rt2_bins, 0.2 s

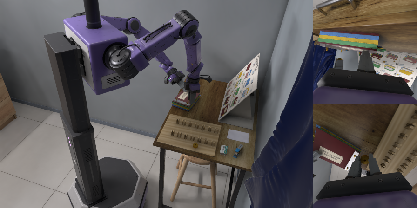R 493 -191 105, 0 -1 -100, -34 -94 1, 25. L 578 -40 56, 16 -85 -50, 98 18 0, 0. Base. Camera -339 -1093 992, 44 66 -61, 84 -54 1

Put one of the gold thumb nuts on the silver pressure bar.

0 122 154 131 128 128 199 215 128 128 128 128 128 128 255 128 128 128
